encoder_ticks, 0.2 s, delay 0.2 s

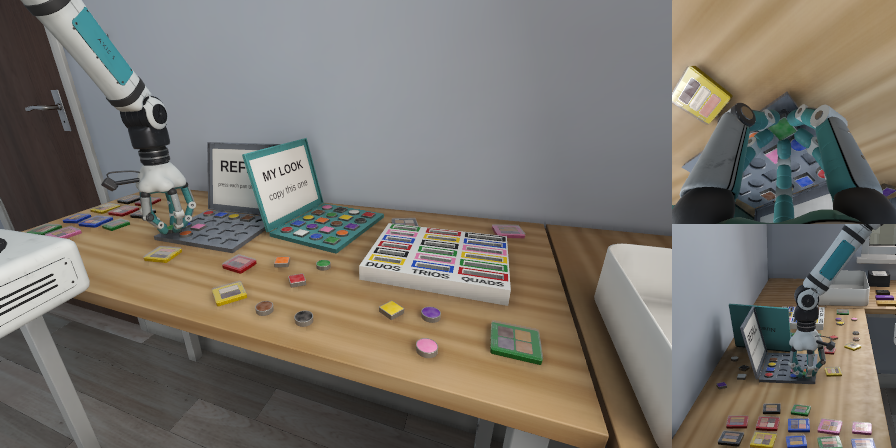R joints -7 17 126 0 36 10, 470 55 30, 0 0 -100, 100 -5 0, 28, tips 0 -22 146, 20 -7 146, 13 18 146, -13 18 146, -21 -7 146. Torso joints 531. Base. Camera -115 -586 333, 86 33 -38, 34 -94 -4
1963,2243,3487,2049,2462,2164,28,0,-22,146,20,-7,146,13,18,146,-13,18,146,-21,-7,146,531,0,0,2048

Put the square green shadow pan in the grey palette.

1962,2247,3489,2048,2456,2171,13,0,-21,145,19,-7,145,12,17,145,-12,17,145,-20,-7,145,531,0,0,2048
